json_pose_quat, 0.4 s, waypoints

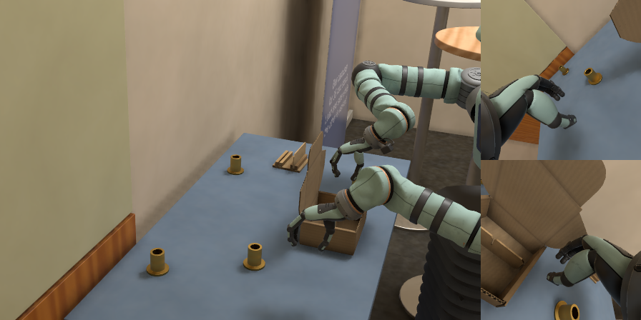R 458 -33 113, 8 1 -100, 93 -37 7, 30, tips 13 18 105, 18 61 105, 3 61 105. L 594 341 131, 17 -2 -99, -97 17 -17, 43, tips 13 -13 104, 18 -68 105, 4 -69 105. Base. Camera 765 1458 832, -2 -91 -42, -100 0 4
{"right": {"position": [0.458, -0.033, 0.113], "rotation": [0.019, 0.827, 0.560, 0.034], "gripper": 0.030, "thumb": [0.013, 0.018, 0.105], "index": [0.018, 0.061, 0.105], "middle": [0.003, 0.061, 0.105]}, "left": {"position": [0.594, 0.341, 0.131], "rotation": [0.056, -0.641, 0.763, -0.063], "gripper": 0.043, "thumb": [0.013, -0.013, 0.104], "index": [0.018, -0.068, 0.105], "middle": [0.004, -0.069, 0.105]}, "base": [0.000, 0.000, 0.000]}

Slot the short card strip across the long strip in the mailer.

{"right": {"position": [0.465, -0.145, 0.112], "rotation": [0.012, 0.832, 0.555, 0.019]}, "left": {"position": [0.673, 0.266, 0.110], "rotation": [0.107, -0.533, 0.839, -0.027], "gripper": 0.046, "thumb": [0.013, -0.010, 0.105]}}
